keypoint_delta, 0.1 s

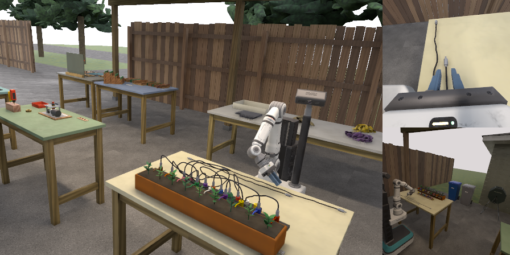R 549 755 1490, 61 64 -47, -61 0 -79, 25. Base. Camera 816, 2 29 96, 100 -6 0

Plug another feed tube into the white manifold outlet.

R504503497500499500500499500
